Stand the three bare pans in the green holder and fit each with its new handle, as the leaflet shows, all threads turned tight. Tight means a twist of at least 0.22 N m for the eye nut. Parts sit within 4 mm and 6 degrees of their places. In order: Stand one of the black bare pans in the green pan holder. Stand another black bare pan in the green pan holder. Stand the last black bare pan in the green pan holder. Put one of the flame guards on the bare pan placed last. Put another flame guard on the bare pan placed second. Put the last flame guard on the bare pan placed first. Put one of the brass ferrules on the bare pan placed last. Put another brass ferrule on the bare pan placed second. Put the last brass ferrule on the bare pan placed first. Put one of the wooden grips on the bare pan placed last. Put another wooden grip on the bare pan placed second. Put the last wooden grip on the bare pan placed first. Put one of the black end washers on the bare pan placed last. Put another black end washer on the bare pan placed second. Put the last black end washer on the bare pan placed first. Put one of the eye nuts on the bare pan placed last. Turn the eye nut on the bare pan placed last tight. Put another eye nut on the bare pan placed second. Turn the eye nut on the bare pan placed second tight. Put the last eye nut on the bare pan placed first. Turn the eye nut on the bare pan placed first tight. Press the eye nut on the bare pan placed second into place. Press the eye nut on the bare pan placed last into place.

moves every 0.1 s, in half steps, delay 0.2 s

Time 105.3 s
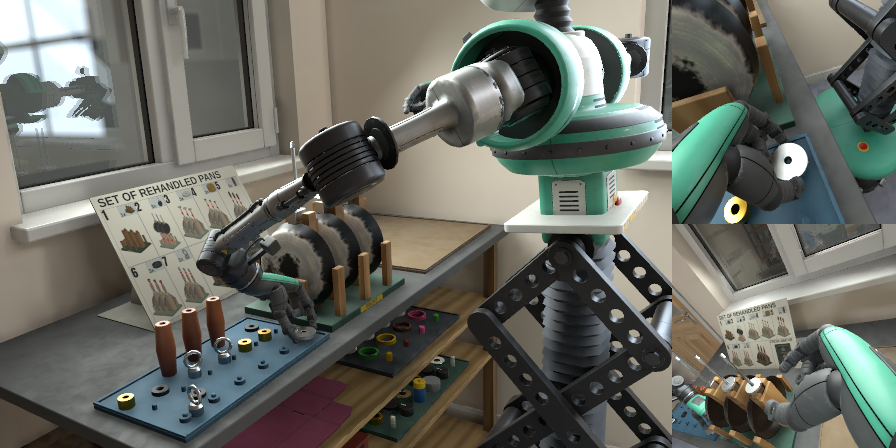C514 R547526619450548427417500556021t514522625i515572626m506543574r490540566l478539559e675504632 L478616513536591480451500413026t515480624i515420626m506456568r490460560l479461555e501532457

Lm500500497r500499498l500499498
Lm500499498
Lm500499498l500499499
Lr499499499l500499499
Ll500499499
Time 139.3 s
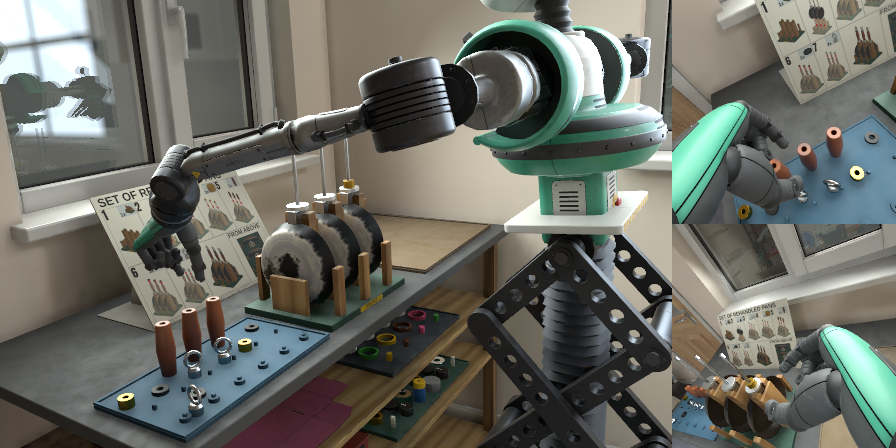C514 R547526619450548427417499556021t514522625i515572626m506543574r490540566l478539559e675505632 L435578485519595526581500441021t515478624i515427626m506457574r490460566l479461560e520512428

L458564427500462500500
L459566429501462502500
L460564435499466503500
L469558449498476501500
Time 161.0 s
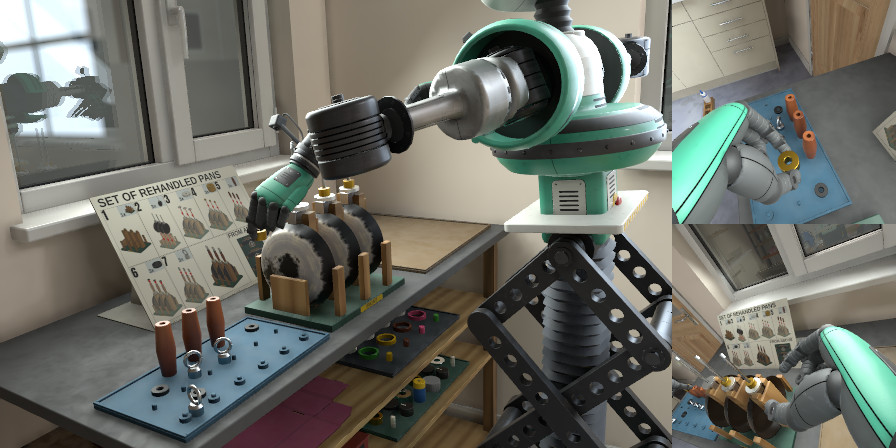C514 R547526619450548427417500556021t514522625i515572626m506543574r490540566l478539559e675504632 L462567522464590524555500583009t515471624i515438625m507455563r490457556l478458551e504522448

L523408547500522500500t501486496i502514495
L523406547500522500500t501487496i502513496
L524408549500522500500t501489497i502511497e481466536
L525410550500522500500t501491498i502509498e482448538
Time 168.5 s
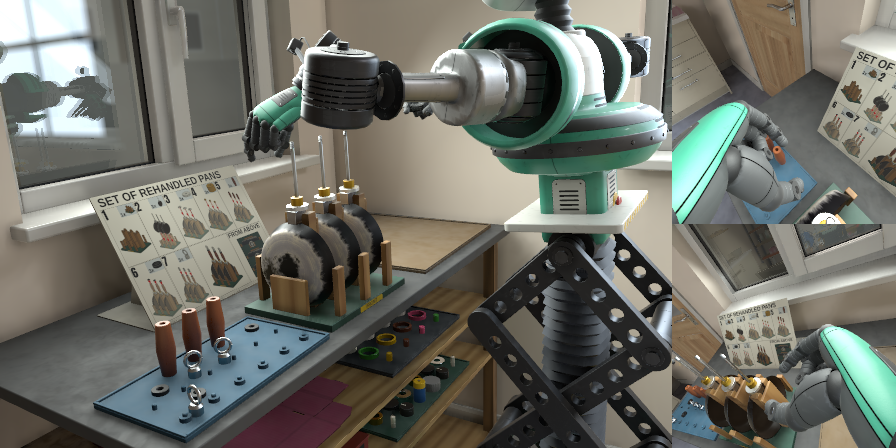C514 R547526619450548427417499556021t514522625i515572626m506543574r490540566l478539559e675504632 L464538535476590536582499558025t515481624i515425625m506457574r490460566l478461559e502506450

L455590446
L455590446
L455590446
L459590448
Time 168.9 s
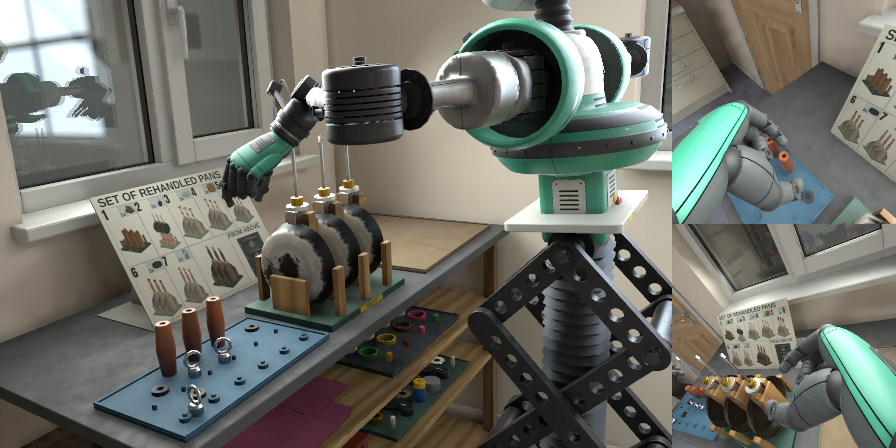C514 R547526619450548427417499556021t514522625i515572626m506543574r490540566l478539559e675504632 L454557523476590535582500557025t515481624i515425625m506456574r490460566l478461559e508511439

L466594458
L476592470
L487576484
L496556493e489504512
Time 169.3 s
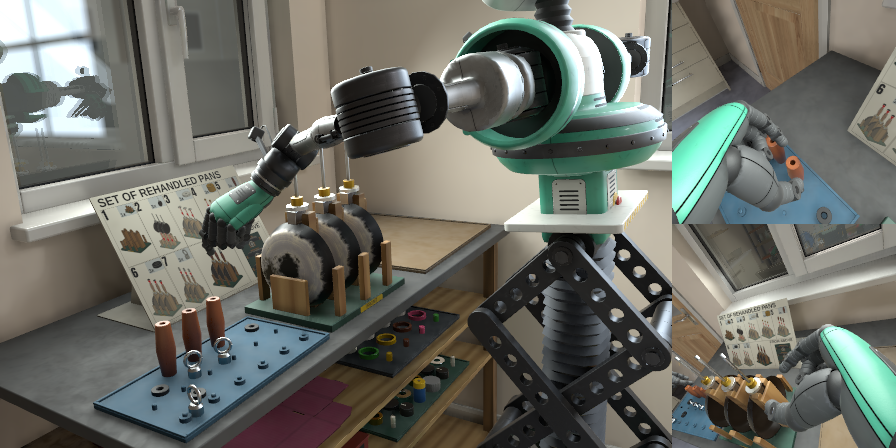C514 R547526619450548427417499556021t514522625i515572626m506543574r490540566l478539559e675504632 L446576514476590535582500557025t515481624i515425625m506456574r490460566l478461559e512514435

L499534498e490502511
L498516501
hold
hold
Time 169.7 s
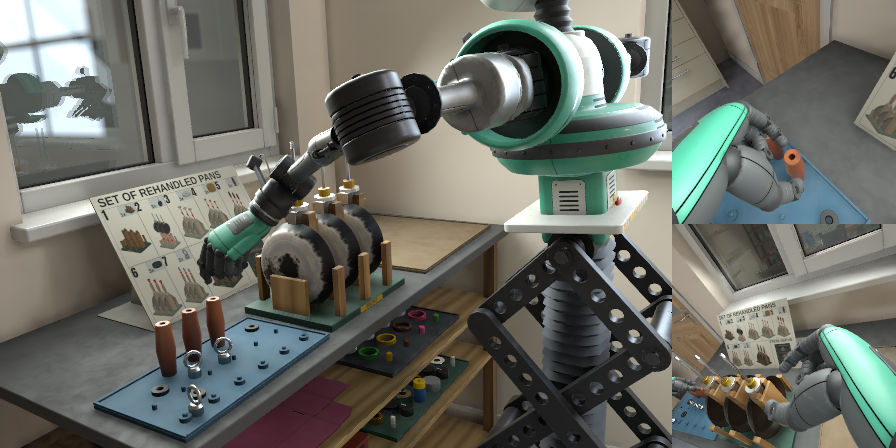C514 R547526619450548427417500556021t514522625i515572626m506543574r490540566l478539559e675504632 L445587512475590535582500557025t515481624i515425625m506457574r490460566l478461559e511515436

hold
L488516496497500499500
L476534492
L475548490
L480548491
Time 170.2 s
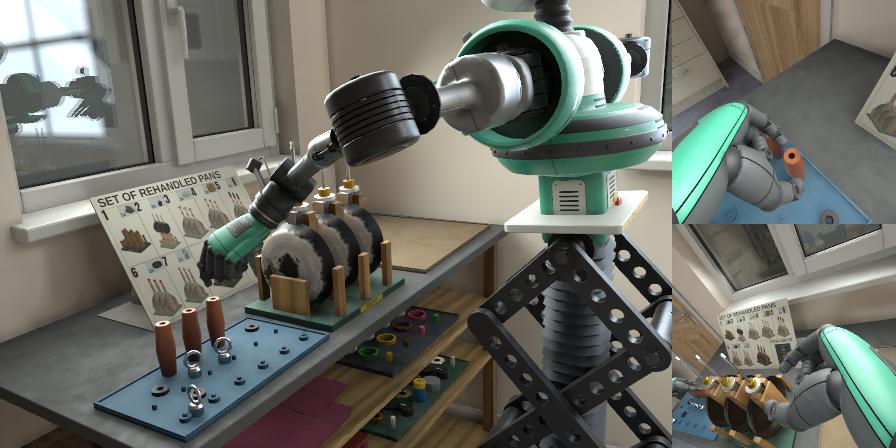C514 R547526619450548427417499556021t514522625i515572626m506543574r490540566l478539559e675504632 L444588512475591535582500558025t515481624i515425625m506457574r490460566l478461559e510516437

L490536495
L497520499
hold
L502502499
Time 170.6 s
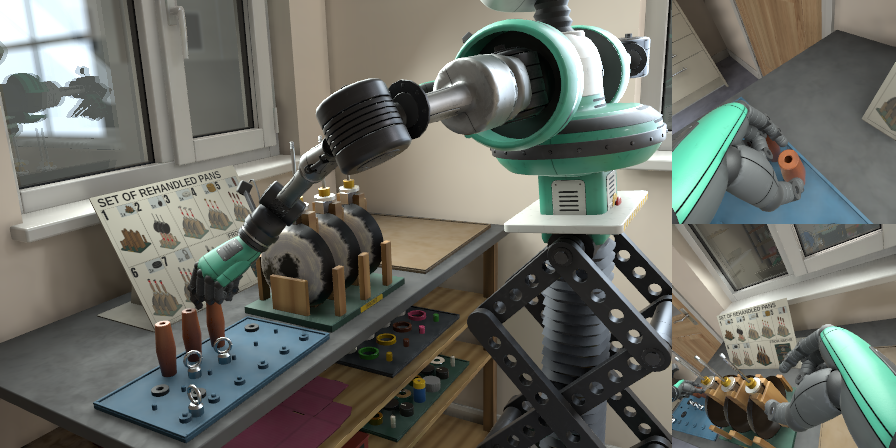C514 R547526619450548427417500556021t514522625i515572626m506543574r490540566l478539559e675504632 L439598511476591534582500557025t515481624i515425625m506457574r490460566l478461559e508518440

hold
Lt501494500i500506500
Lt500489500i500511500
Lt500489500i500512500
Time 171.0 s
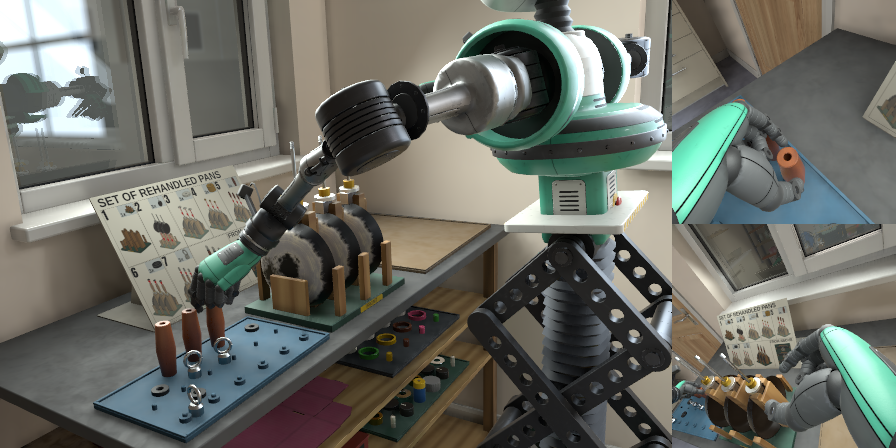C514 R547526619450548427417499556021t514522625i515572626m506543574r490540566l478539559e675504632 L440599511476591534582500557025t515481624i515425625m506457574r490460566l478461559e508519441

Li500506500
Lt501497499i501506498m500500499r500500499
Lt501489497i502513496m500500497r500500497l501499498
Lt502482494i503519493
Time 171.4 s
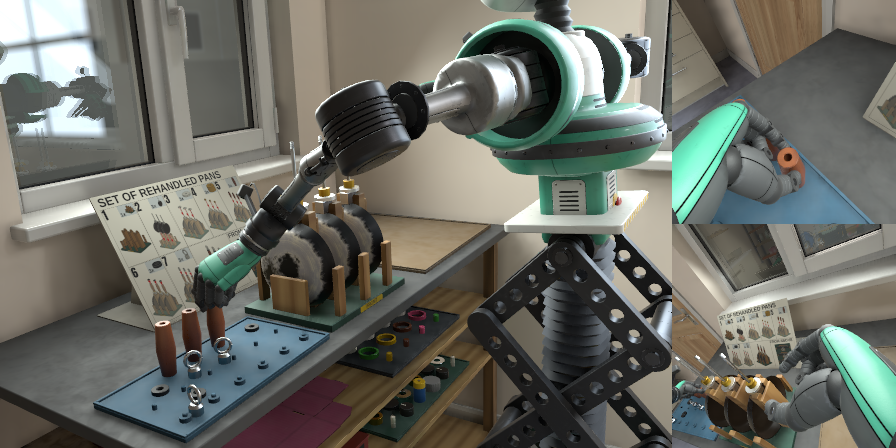C514 R547526619450548427417499556021t514522625i515572626m506543574r490540566l478539559e675504632 L440599511476591534582500558013t515473625i515433626m506457574r490460566l478461559e508519441

Lm500500497r500500497l501499497
Lt502480494i503519494m500500497r500500497
Lm500500497r500500497l500500498
Lm500500497r500500497l500500498
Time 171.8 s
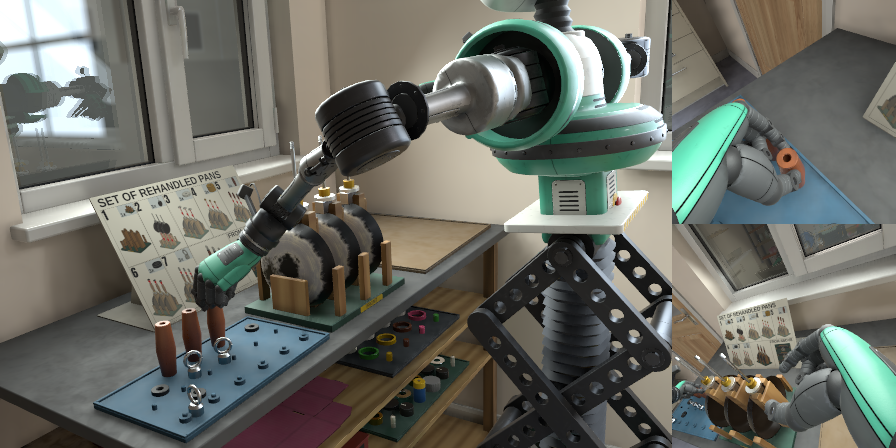C514 R547526619450548427417500556021t514522625i515572626m506543574r490540566l478539559e675504632 L440599511476591534582500558011t515472624i516436625m506456571r490459563l479460557e508519441

Lm500500497r500500497l500500498
hold
L500490500m500500497r500499498l500499498
L501476502
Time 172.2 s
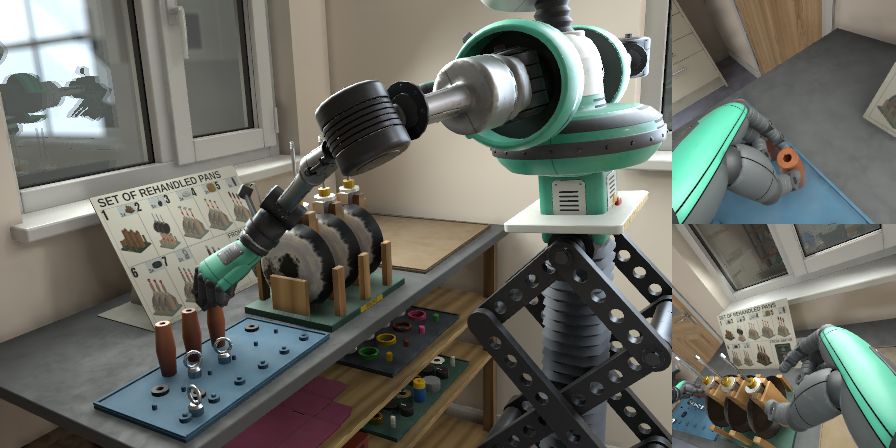C514 R547526619450548427417499556021t514522625i515572626m506543574r490540566l478539559e675504632 L440599511476591534582500558011t515472624i516436625m506456567r490460559l479460554e508519441

L505452508
L514428517m500499498r499499498l500499499
L523410528
L528404536
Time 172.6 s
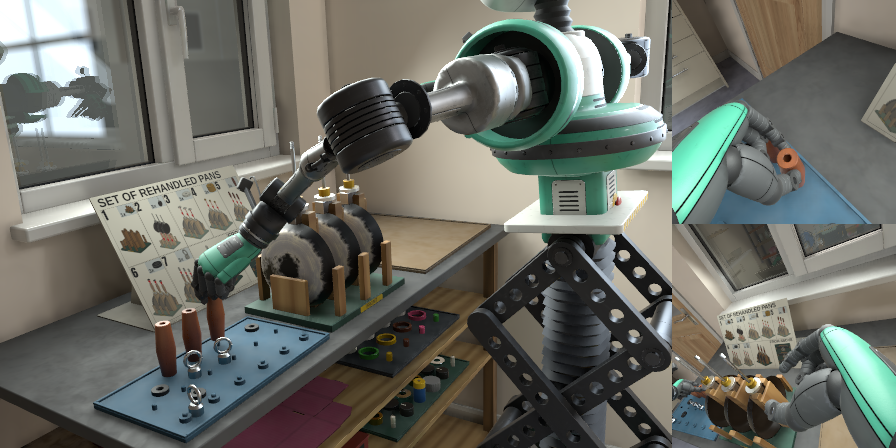C514 R547526619450548427417500556021t514522625i515572626m506543574r490540566l478539559e675504632 L440594511475591534582500558011t515472624i516436625m506456565r490459558l479459552e509518439

L533404543
L534406545
L535406546e485478514
L535404546
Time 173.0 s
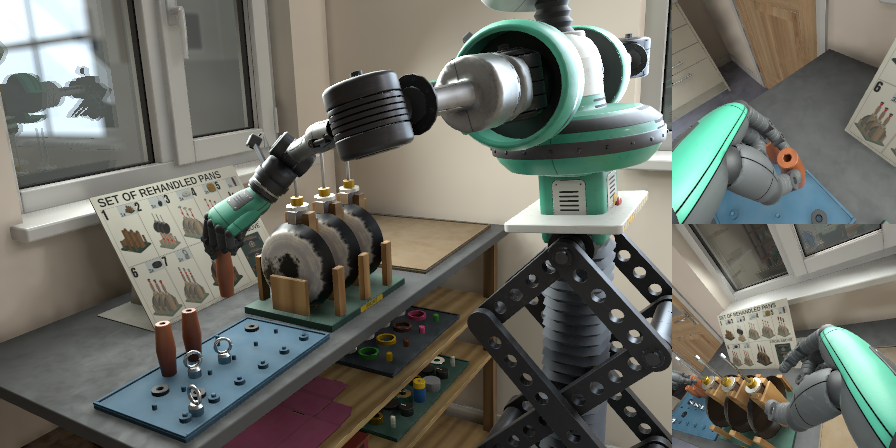C514 R547526619450548427417499556021t514522625i515572626m506543574r490540566l478539559e675504632 L446575518475591534582501558011t515472624i516436625m506455563r490458556l478458551e510515438

L534404545
L536406544
L536404544
L534404545
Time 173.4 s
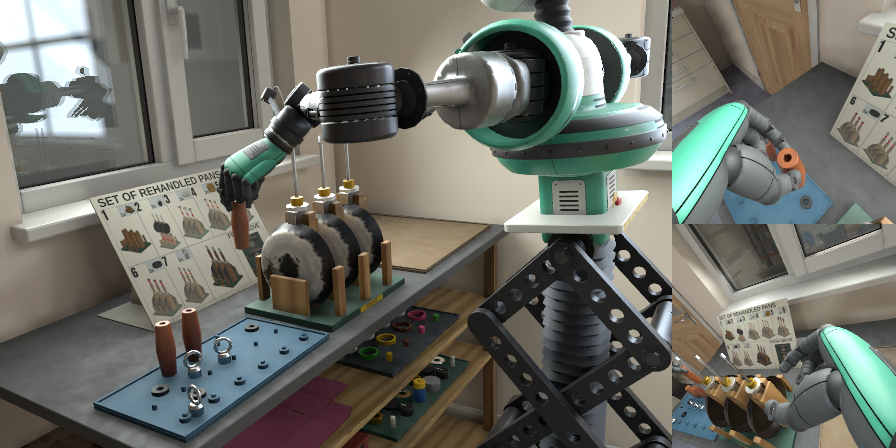C514 R547526619450548427417499556021t514522625i515572626m506543574r490540566l478539559e675504632 L453555527475591534582501558011t515472624i516436625m506455563r490458556l478458551e506510442

L535404546e473468546
L535404546e474458548
L535404546
L537406545
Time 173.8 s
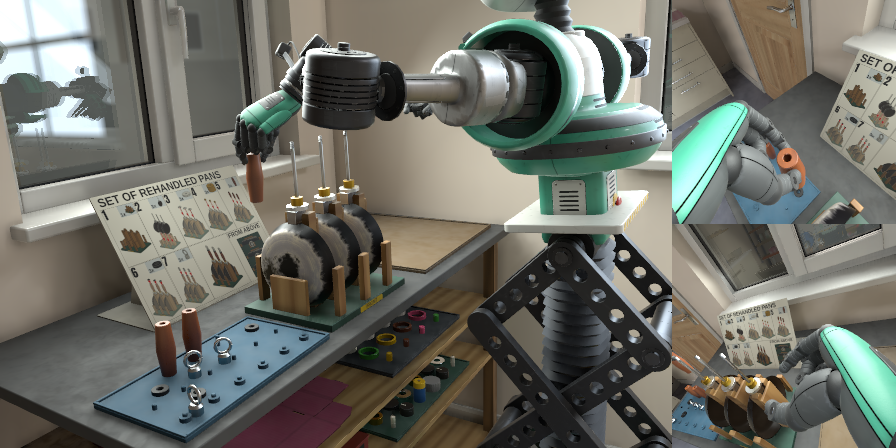C514 R547526619450548427417499556021t514522625i515572626m506543574r490540566l478539559e675504632 L461535536475591534582501558011t515472624i516436625m506455563r490458556l478458551e501505450

L539410549e488442558
L542416554e499420558
L548424562e509410558
L555438569e518410565
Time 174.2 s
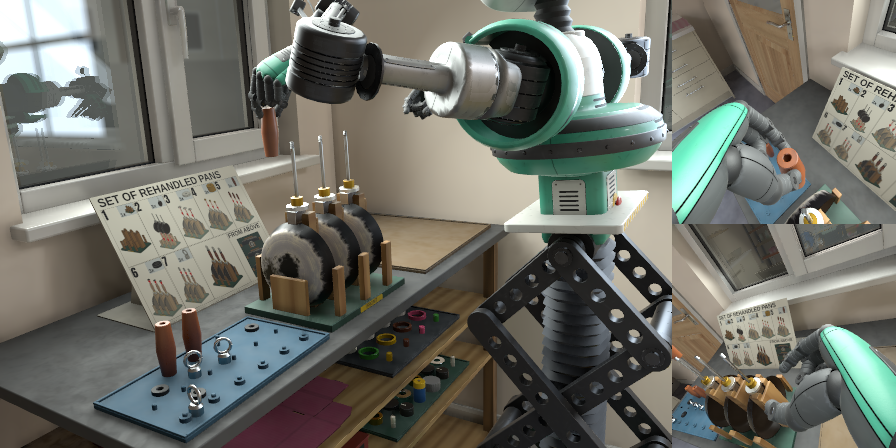C514 R547526619450548427417500556021t514522625i515572626m506543574r490540566l478539559e675504632 L469515545475591534582501558011t515472624i516436625m506455563r490458556l478458551e497495462

L561454575e526412566
L564472580e534416571
L568492582e541422574
L569508584e549430575
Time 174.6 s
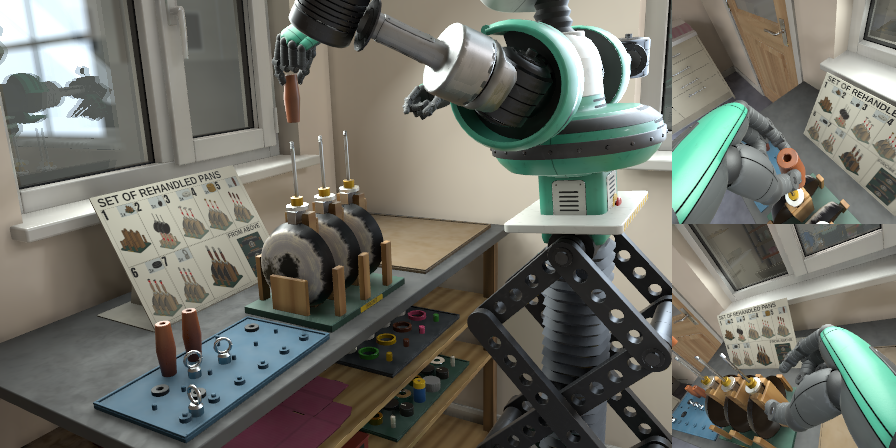C514 R547526619450548427417500556021t514522625i515572626m506543574r490540566l478539559e675504632 L480502559475591534582501558011t515472624i516436625m506455563r490458556l478458551e501476476

L567516581e553438578
L563522578e544462579
L555522569503502501500e528484572
L544528553e515502560
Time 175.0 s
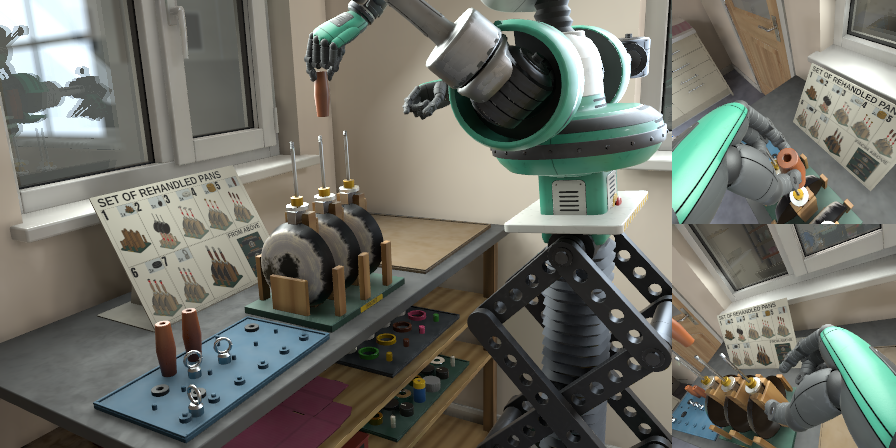C514 R547526619450548427417500556021t514522625i515572626m506543574r490540566l478539559e675504632 L495503577475591533581501558011t515472624i516436625m506455563r490458556l478458551e511461492

L526522533e509504539
L513518516
L505510504
hold
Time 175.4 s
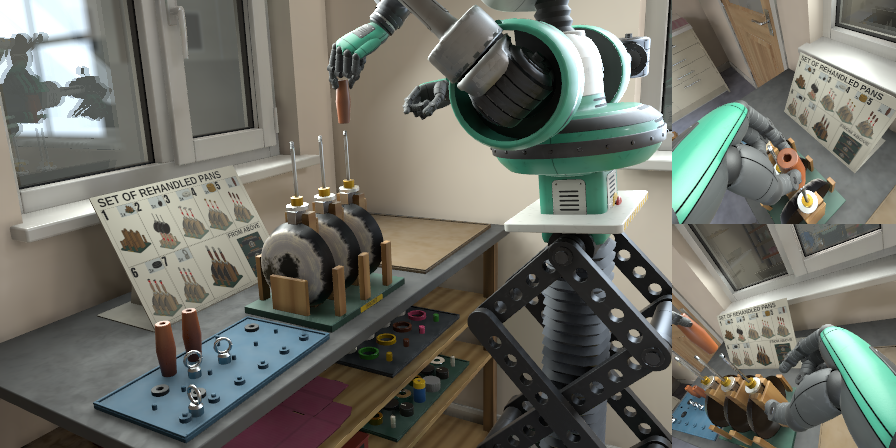C514 R547527619450548427417500556021t514522625i515572626m506543574r490540566l478539559e675504632 L504509588475591534582501558011t515472624i516436625m506455563r490458556l478458551e516460505

hold
hold
L499500498
L497502499
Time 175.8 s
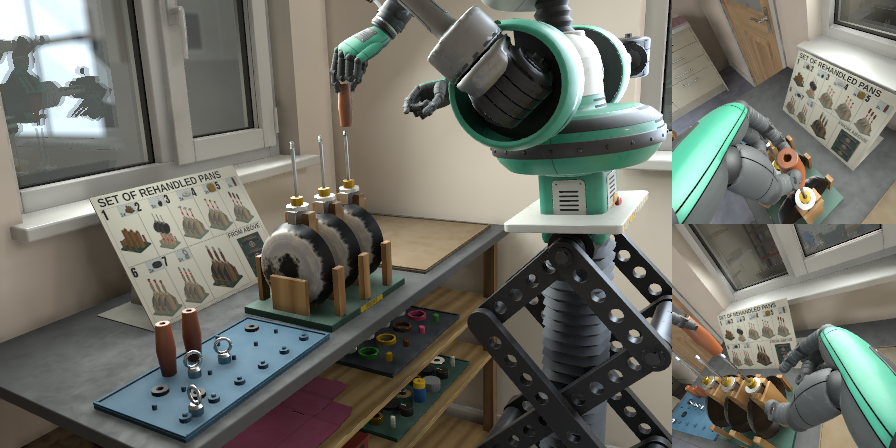C514 R547526619450548427417499556021t514522625i515572626m506543574r490540566l478539559e675504632 L505510589475590535582501557011t515472624i516436625m506455563r490458556l478458551e516460506

L496504498501500497500
L493506497
L493508497501500497500
L496510498
L499510498
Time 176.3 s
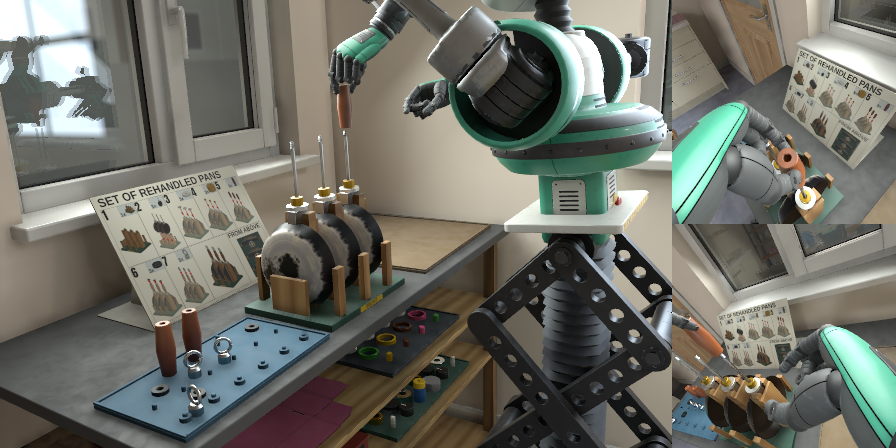C514 R547526619450548427417499556021t514522625i515572626m506543574r490540566l478539559e675504632 L504511589476591535582499557011t515472624i516436625m506455563r490458556l478458551e515461505

L499508498
L500506500
L500504500
hold
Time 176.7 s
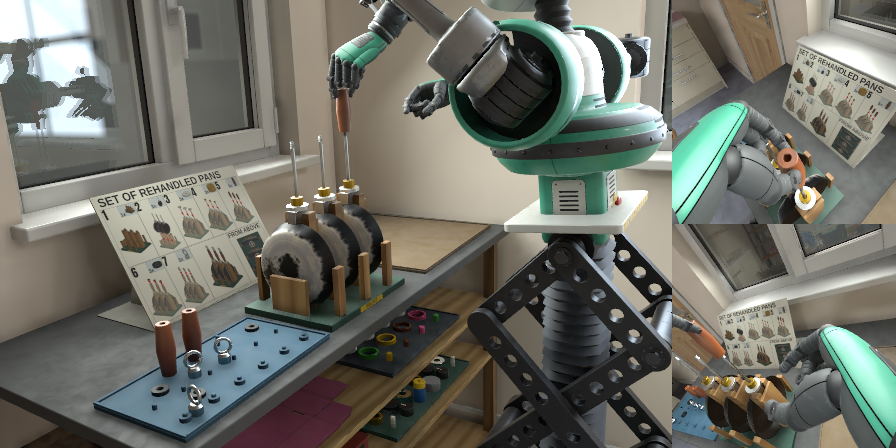C514 R547526619450548427417500556021t514522625i515572626m506543574r490540566l478539559e675504632 L503513588477591535582499557011t515472624i516436625m506455563r490458556l478458551e514461505

hold
hold
L500516500
L500534500t502480493i502517494r500499500
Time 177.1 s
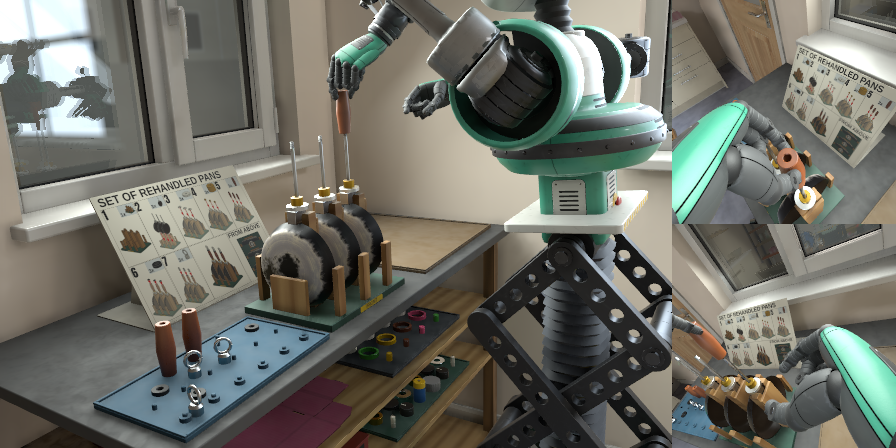C514 R547526619450548427417500556021t514522625i515572626m506543574r490540566l478539559e675504632 L503514588477591535582499557011t515472624i516436625m506455563r490458556l478458551e514462505

L500556500
L501570502e491518515
L501578502e490520518
L503574501e489522519
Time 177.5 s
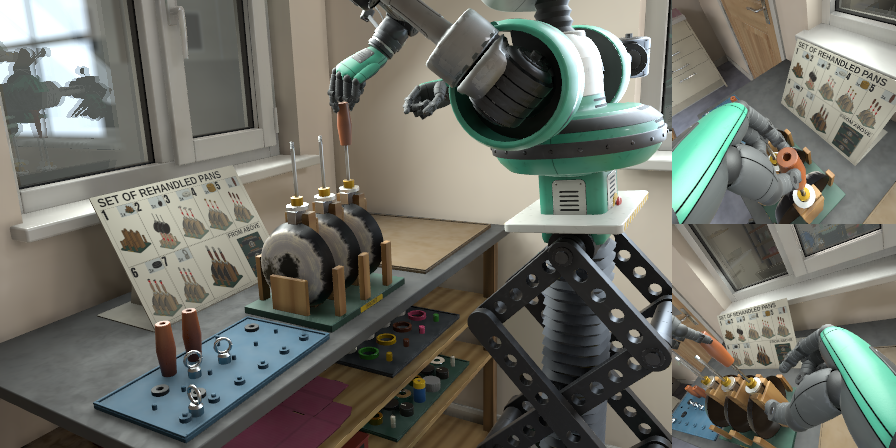C514 R547526619450548427417499556021t514522625i515572626m506543574r490540566l478539559e675504632 L503522588477591535582499557011t516471624i515435625m507455563r490457556l478458551e512464506

L503562501e490520518
L500546500e494516513
L500530500
L500516500t501485496i502514496
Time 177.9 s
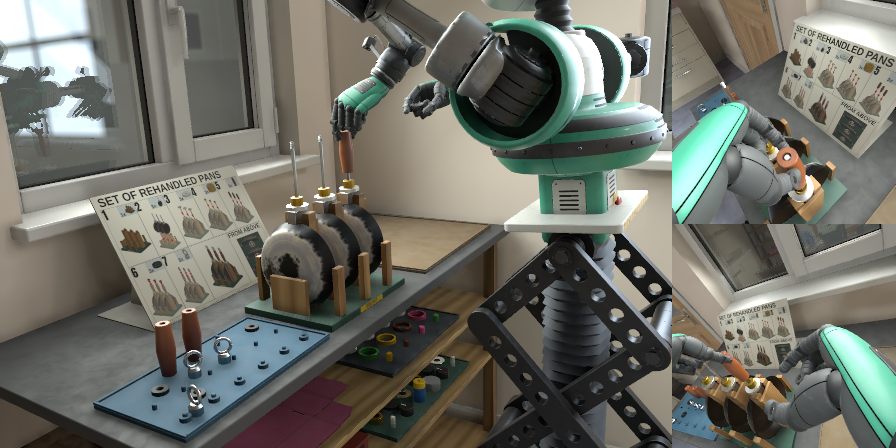C514 R547526619450548427417499556021t514522625i515572626m506543574r490540566l478539559e675504632 L504537589477591535582499557011t516471624i515435625m507455563r490457556l478458551e511468510

L502506499t500495499i501505499
Lt500501500i500499500
Lt500501500
Lt500501500i500498500
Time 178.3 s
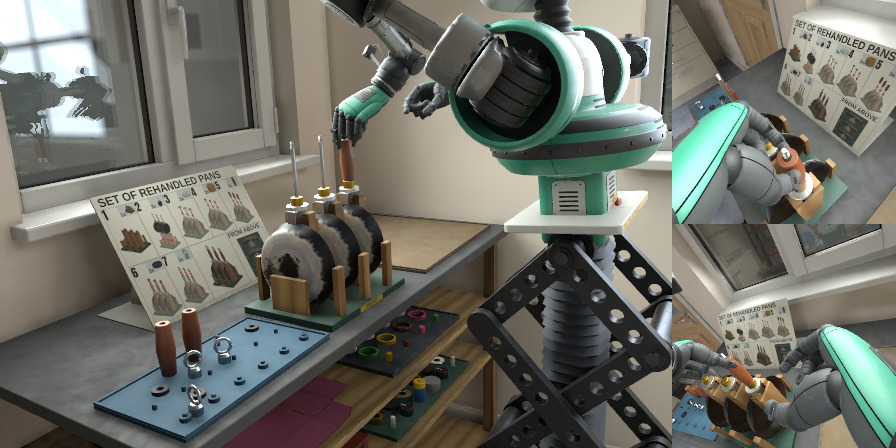C514 R547526619450548427417500556021t514522625i515572626m506543574r490540566l478539559e675505632 L504540589477591535582499557012t516472624i515435625m507455563r490457556l478458551e510470511

Lt500502500i500498500
Lt500505500i500494500m500500502r500501501l500501501
Lt500507500i500493500m500501506r500501504l500500503
Ll501502505
Lm500500506r500501507l500501503
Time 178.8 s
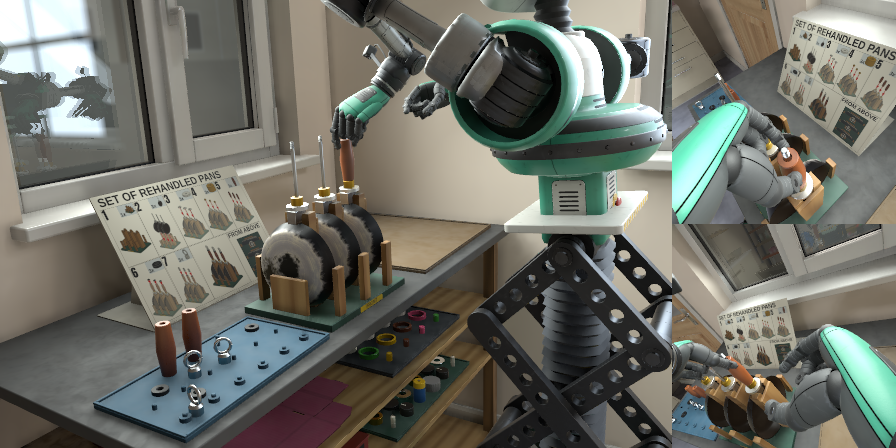C514 R547526619450548427417500556021t514522625i515572626m506543574r490540566l478539559e675505632 L504540589477591535582499557017t516475624i515431625m506455563r490458556l478458552e510470511

Lt499501500m500500506l501502503
Lr500501504l501501503
Lr500500502
Ll500500502
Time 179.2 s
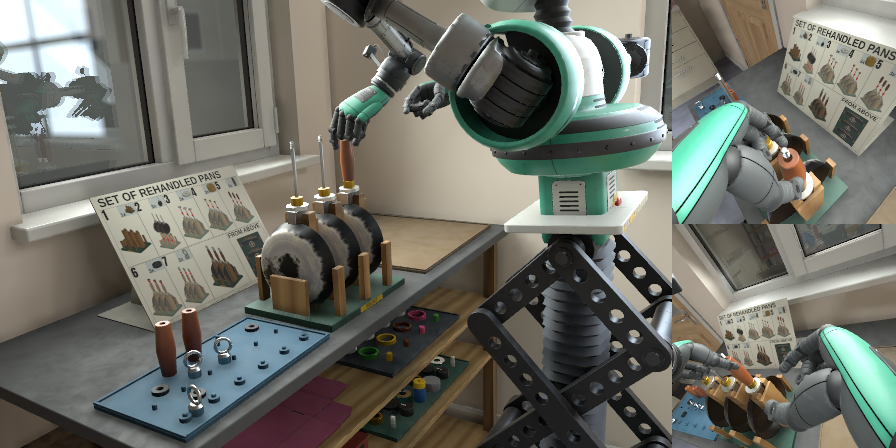C514 R547526619450548427417499556021t514522625i515572626m506543574r490540566l478539559e675505632 L504540589477591535582499557025t515481624i515426625m507456571r490459564l478460556e510470511

Lr500500501
L499496498
L499484498
L498468497
L487448484
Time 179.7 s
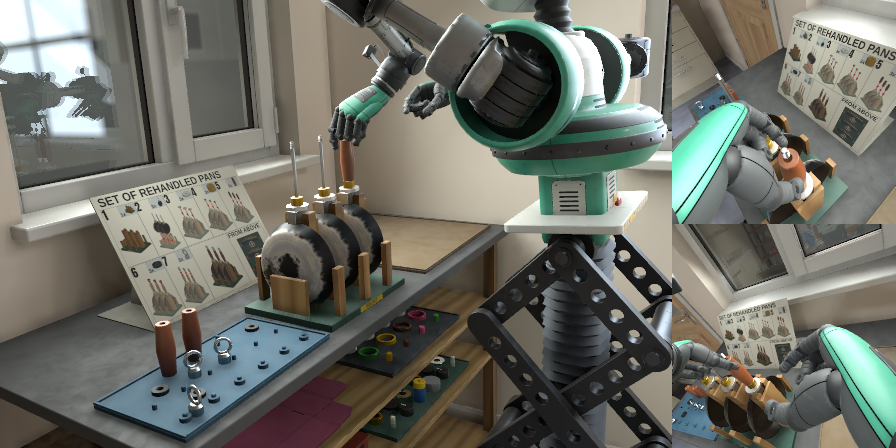C514 R547526619450548427417500556021t514522625i515572626m506543574r490540566l478539559e675505632 L504540589477591535582499557025t515481624i515426625m507456574r490460566l478461559e510470511

L477434468
L460440442e493478423
L446456425500502500500e488488408
L440470415e486502397
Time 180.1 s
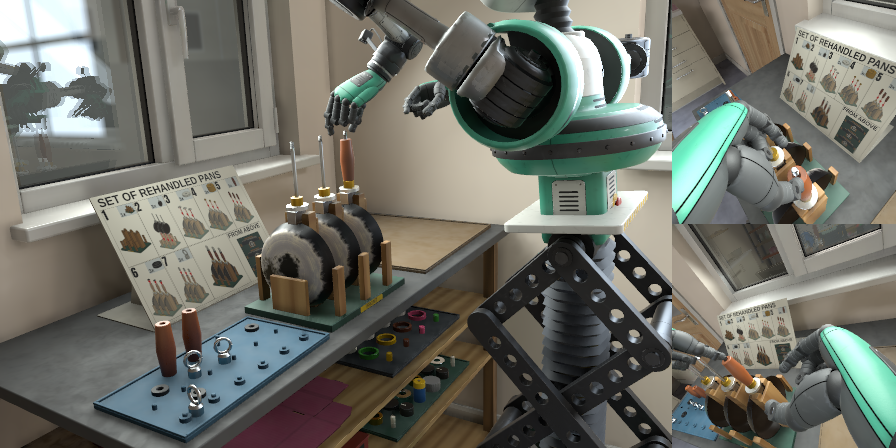C514 R547526619450547427417500556021t514522625i515572626m506543574r490540566l478539559e675505632 L501530586477591535582499557025t515481624i515426625m507456574r490460566l478461559e510467505

L438480412500502500500e486514394
L435486411500502500500e492522396
L435492411498502501500e497526397
L438506412498502501500e499538403
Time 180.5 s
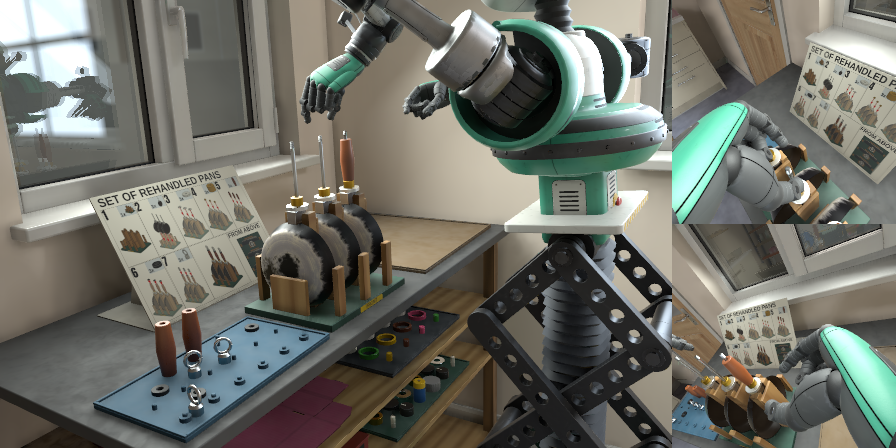C514 R547526619450548427417500556021t514522625i515572626m506543574r490540566l478539559e675504632 L489523569478591536583498556025t515481624i515426625m507456574r490460566l478461559e507467484

L439518413e501546406
L441534417500502500500e504554414
L442548421e503570420
L446560425498502501500e504580428
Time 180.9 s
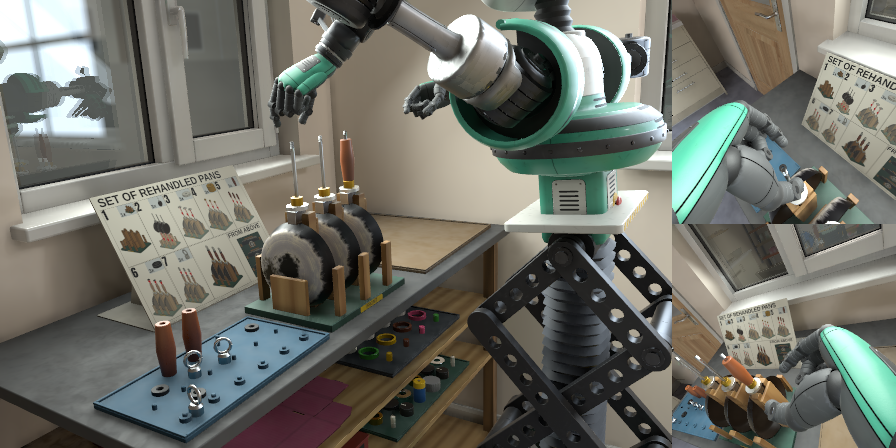C514 R547526619450547427417499556021t514522625i515572626m506543574r490540566l478539559e675504632 L475523550478591536584499554025t515481624i515426625m507456574r490460566l478461559e506474462

L450570430e506586436
L453574435e513582439
L456578436501502502500e522578445
L457580437e526568452
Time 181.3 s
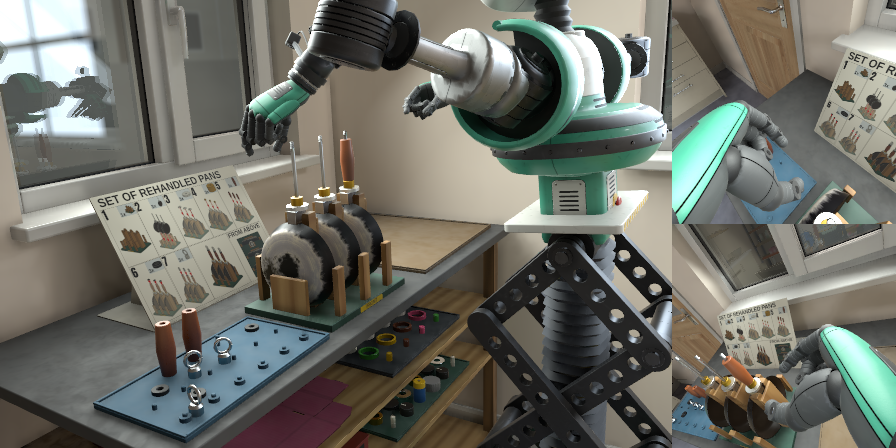C514 R547526619450548427417500556021t514522625i515572626m506543574r490540566l478539559e675504632 L463535535479591536585499553025t515481624i515426625m507456574r490460566l478461559e507490446

L458582439498502501500e527556456
L458580439498502501500
L455580438
L455580438501502502500
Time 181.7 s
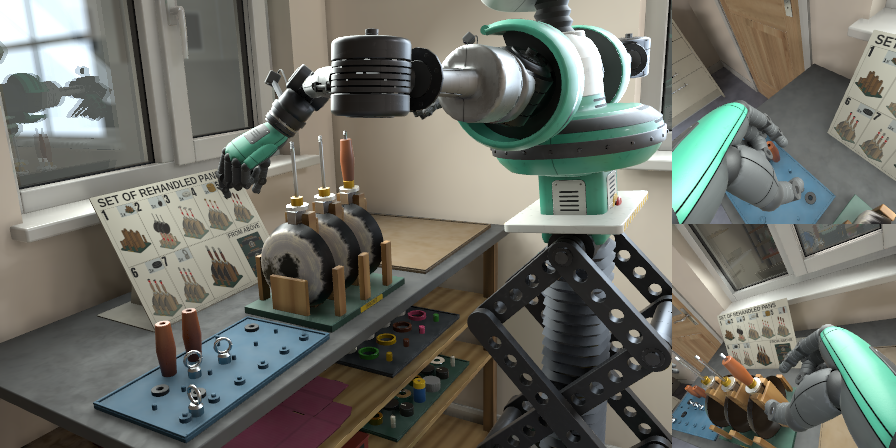C514 R547526619450548427417499556021t514522625i515572626m506543574r490540566l478539559e675504632 L454552522479591536586499551025t515481624i515426625m507456574r490460566l478461559e512505436

L457582437
L458580439501502502500
L458578443
L467568457
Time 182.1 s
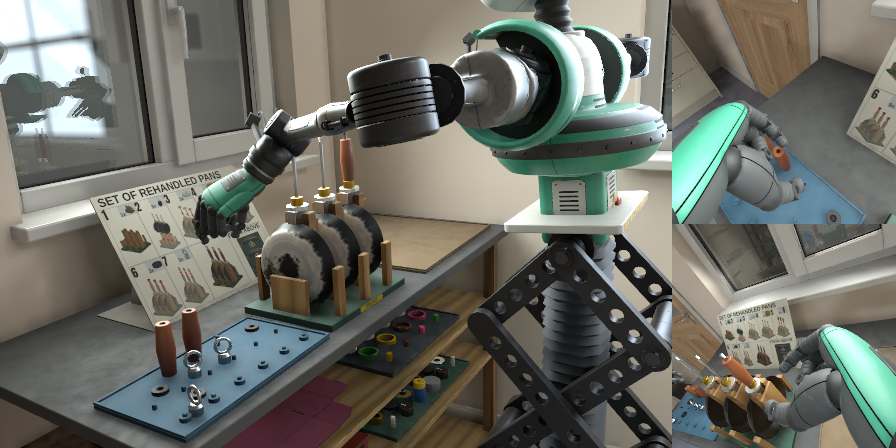C514 R547526619450548427417499556021t514522625i515572626m506543574r490540566l478539559e675504632 L444570509479591536587500550025t515481624i515426625m507456574r490460566l478461559e517512430

L478556469
L489536486
L497518495
L500506500
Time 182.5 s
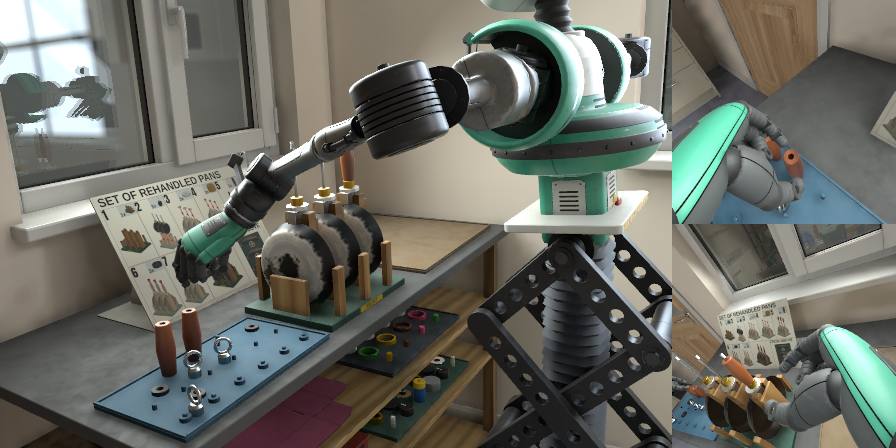C514 R547526619450548427417499556021t514522625i515572626m506543574r490540566l478539559e675504632 L437584500480591537587500549025t515481624i515426625m507456574r490460566l478461559e518513430

L500500500498500501500
hold
hold
hold
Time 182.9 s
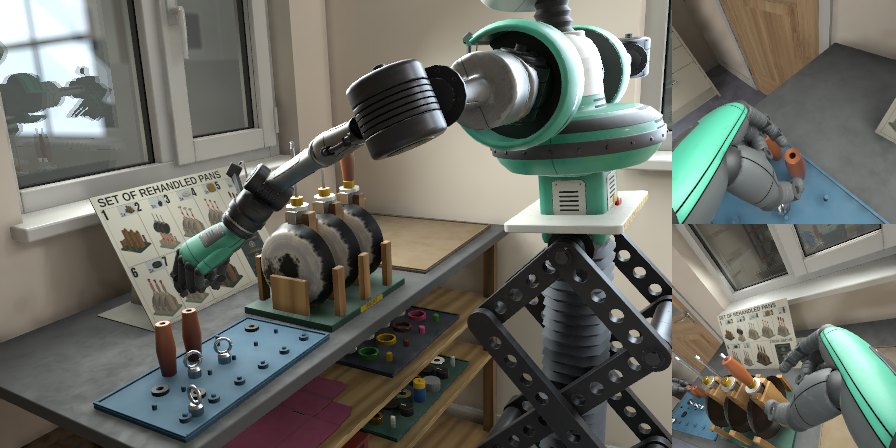C514 R547526619450548427417499556021t514522625i515572626m506543574r490540566l478539559e675504632 L437587499479591537587500549025t515481624i515426625m507456574r490460566l478461559e518513430

hold
L486518497
L472536494
L471548492e479504523
L478548495e481512519
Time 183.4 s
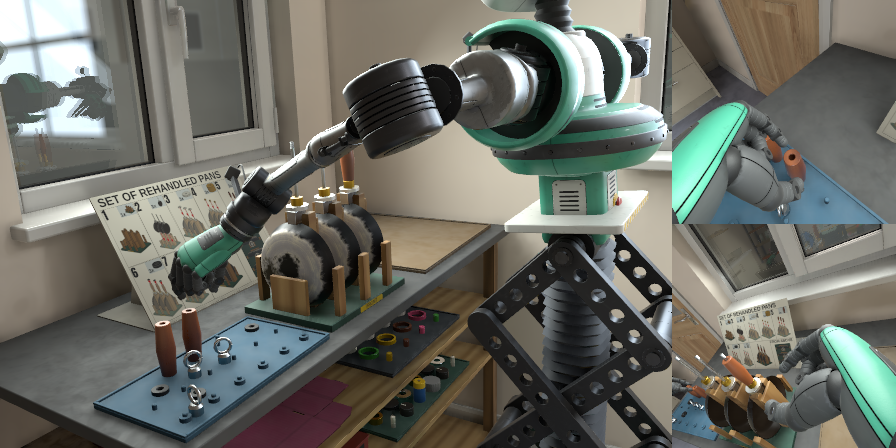C514 R547526619450548427417499556021t514522625i515572626m506543574r490540566l478539559e675504632 L435589499479591536587500549025t515481624i515426625m507456574r490460566l478461559e517513431

L491540497e487510513
L497520499e494502506
L500506500501500502500
hold
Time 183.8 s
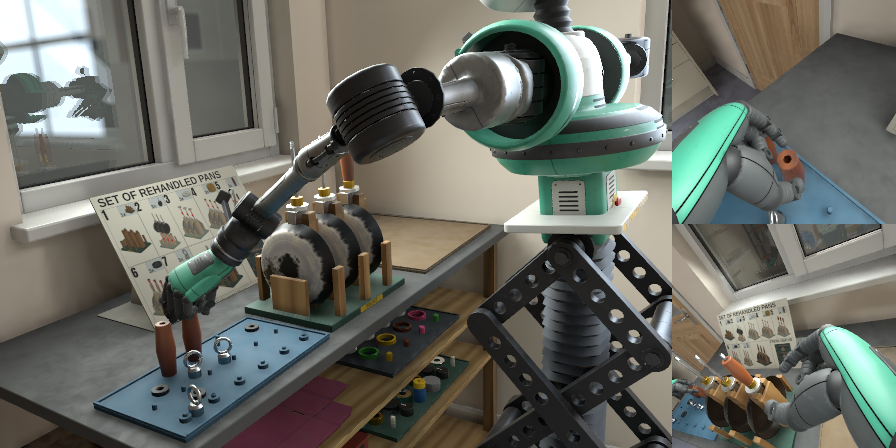C514 R547526619450548427417500556021t514522625i515572626m506543574r490540566l478539559e675505632 L431598498479591536587500549025t515481624i515426625m507456574r490460566l478461559e512514435

hold
Lt500498500i500503500
Lt500492500i500508500
Lt500488500i500512500
Lt500489500i500512500
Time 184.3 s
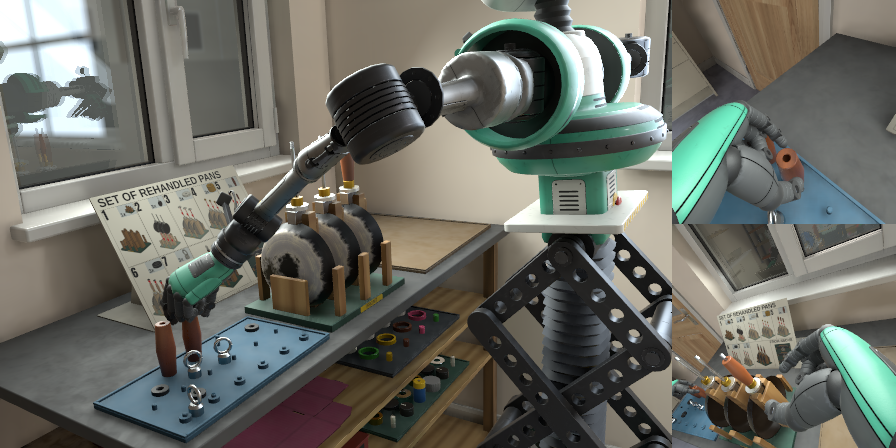C514 R547526619450548427417500556021t514522625i515572626m506543574r490540566l478539559e675504632 L431599498479591537587500549023t515480624i515427625m507456574r490460566l478461559e512514436

Lt500499500i500502500
Lt501493498i502508497m500500499r500500498l500500499
Lt502485495i503515494m500500497r500500497l501500497
Lt502481494i503518494r500500497
